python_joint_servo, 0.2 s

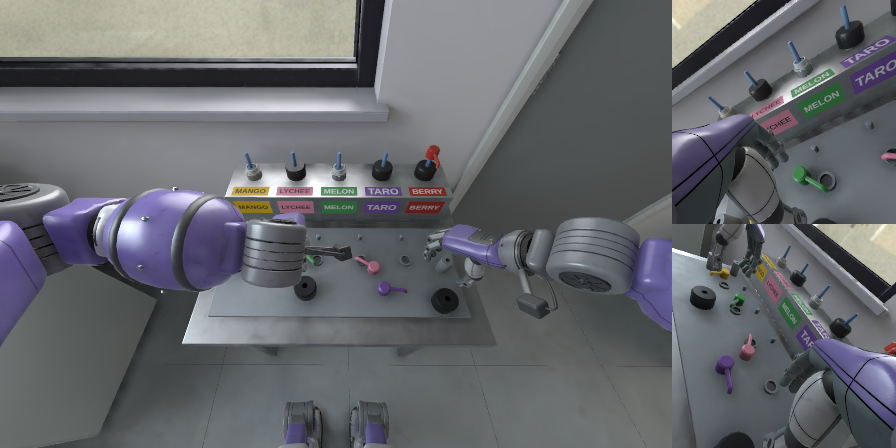R joints 56 84 -62 136 48 -38 25, 357 -220 106, 0 0 -100, 79 62 0, 58, tips 15 10 124, 21 83 125, 5 83 125, -13 83 121. L joints 90 37 -96 134 25 -101 106, 393 74 111, 1 -1 -100, -98 -19 0, 58, tips 15 -10 124, 21 -83 126, 4 -84 125, -13 -84 122. Torso joints 435. Base. Head 0 55. Camera 157 0 547, 57 0 -82, 0 -100 0
right.servo_j([0.983, 1.474, -1.073, 2.372, 0.845, -0.666, 0.437])
right.gripper.move(0.058)
right.move_thumb(0.015, 0.010, 0.124)
right.move_index(0.021, 0.083, 0.125)
right.move_middle(0.005, 0.083, 0.125)
right.move_ring(-0.013, 0.083, 0.121)
left.servo_j([1.579, 0.652, -1.671, 2.347, 0.445, -1.757, 1.858])
left.gripper.move(0.058)
left.move_thumb(0.015, -0.010, 0.124)
left.move_index(0.021, -0.083, 0.126)
left.move_middle(0.004, -0.084, 0.125)
left.move_ring(-0.013, -0.084, 0.122)
torso.move(0.435)
base.move(0.000, 0.000, 0.000)
head.move(0.001, 0.961)

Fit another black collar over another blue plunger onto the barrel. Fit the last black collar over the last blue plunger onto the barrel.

right.servo_j([0.940, 1.557, -1.127, 2.365, 0.944, -0.516, 0.208])
right.move_thumb(0.014, 0.010, 0.124)
right.move_index(0.022, 0.083, 0.125)
right.move_middle(0.005, 0.084, 0.126)
left.servo_j([1.490, 0.539, -1.683, 2.334, 0.431, -1.980, 2.092])
head.move(-0.001, 0.960)
